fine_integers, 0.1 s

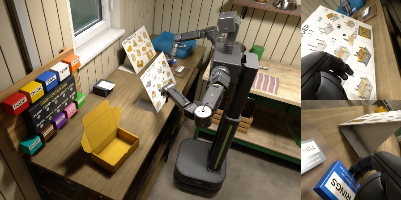R 447 -439 83, 16 0 -99, 2 100 0, 50, tips 13 6 105, 20 69 105, 5 69 105, -8 34 51, -18 34 45. L 378 201 161, 4 -10 -99, -34 93 -10, 54, tips 13 -9 105, 17 -76 106, 3 -76 106, -10 -77 102, -26 -94 82. Base. Camera 216 1489 1210, 16 -75 -64, -97 -25 6
44681,-43923,8315,334,29765,-32,4979,1294,618,10465,2014,6857,10530,542,6857,10528,-821,3392,5051,-1784,3359,4545,37829,20074,16089,-5414,30721,-1590,5440,1288,-900,10468,1741,-7599,10561,316,-7601,10565,-1049,-7672,10237,-2635,-9393,8162,0,0,0

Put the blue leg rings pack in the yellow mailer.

41350,-40470,12210,281,30086,82,3537,1365,2071,10353,1927,6178,10458,522,6113,10409,-827,3398,4976,-1775,3341,4412,37843,20096,16085,-5416,30717,-1600,5446,1253,-878,10501,1736,-7604,10558,320,-7619,10566,-1028,-7653,10248,-2625,-9392,8164,2,10,1
